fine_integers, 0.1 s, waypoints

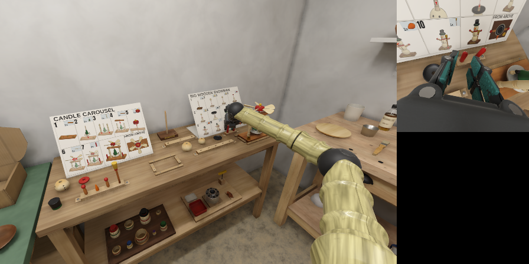R 902 -737 910, 58 -36 -73, -52 -85 0, 30. Base. Head -31 28. Camera 129 -48 1416, 76 -45 -48, -51 -86 0
90160,-73746,91003,26461,-7456,10459,3000,0,0,0,-5369,4958

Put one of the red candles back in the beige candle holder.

90152,-73944,90889,26434,-7384,10361,3000,-5,0,7,-5352,4966
